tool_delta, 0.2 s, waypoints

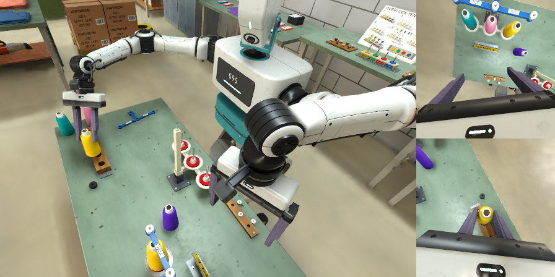R -412 610 595, -2 87 -50, -100 -1 2, 44. L 98 451 221, 0 100 0, -79 0 61, 128. Base. Camera 1499, 4 70 71, 100 -6 0

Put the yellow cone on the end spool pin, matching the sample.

R510411458506500492490 L500501500500500501500 B500500500
